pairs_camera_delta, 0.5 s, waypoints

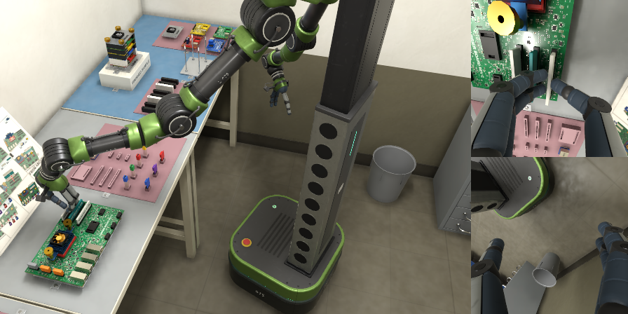R 225 -243 2150, 9 89 45, -44 -37 82, 126, tips 0 -75 146, 12 74 147, -12 74 147. L -532 153 1374, 12 74 66, -96 -8 26, 4, tips 0 10 143, 12 -11 146, -12 -11 146. Base. Camera 2000, 2 -72 -70

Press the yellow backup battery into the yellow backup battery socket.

R: position x=+1 y=+0 z=+0 rotation rx=+0.0 ry=-0.1 rz=+0.1 index index_x=+0 index_y=+0 index_z=+0 middle middle_x=+0 middle_y=+0 middle_z=+0 | L: position x=+41 y=-57 z=-37 rotation rx=+0.0 ry=-2.6 rz=-1.9 grip=+18 thumb thumb_x=+0 thumb_y=+9 thumb_z=+2 index index_x=+0 index_y=-8 index_z=+0 middle middle_x=+0 middle_y=-8 middle_z=+1 | base forward=+0 left=+0 turn_left=+0.0
